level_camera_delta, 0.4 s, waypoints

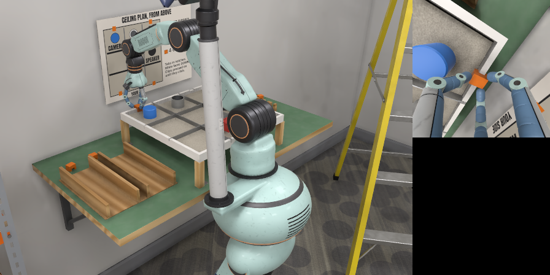R -297 739 1709, -2 100 3, -68 -3 73, 33, tips 0 -29 146, 20 9 147, -20 10 147. Base. Camera 891, 0 47 88, 100 0 0

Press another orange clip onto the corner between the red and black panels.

R498473497500497500523t500493501i511508499m488508499
